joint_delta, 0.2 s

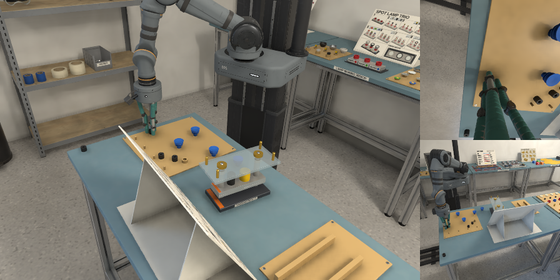R joints -30 85 54 112 -3 16 83, 394 -203 16, 1 0 -100, -59 81 0, 19. Torso joints 869. Base. Camera 1168 622 678, -69 -48 -54, -58 81 2

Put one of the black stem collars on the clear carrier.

R497500471514495516500494
